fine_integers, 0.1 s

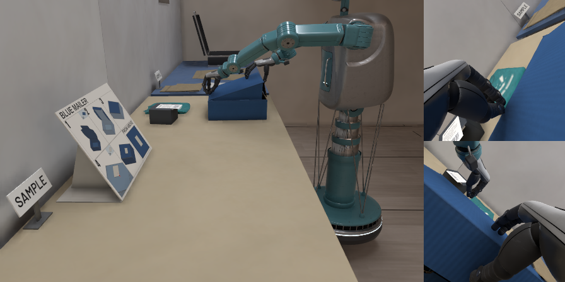R 483 -69 161, 37 0 -93, 93 0 37, 76, tips 15 1 125, 21 90 126, 4 93 125. L 722 31 119, 26 -17 -95, -79 52 -31, 0, tips 14 -42 123, 21 -51 126, 4 -52 125. Base. Camera 615 1848 503, 5 -94 -34, -100 -5 -2
48342,-6880,16077,20128,20106,3862,7556,1507,95,12487,2113,9040,12586,420,9263,12545,72182,3106,11895,-14064,26055,-4131,0,1416,-4249,12348,2140,-5138,12565,390,-5159,12499,0,0,0

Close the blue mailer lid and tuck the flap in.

48411,-6872,16000,20139,20119,3838,6066,1497,477,12576,2110,8659,12622,420,9163,12545,72155,3113,11507,-14075,26068,-4117,0,1716,-6349,11348,1940,-3638,11865,490,-4459,12099,9,1,0
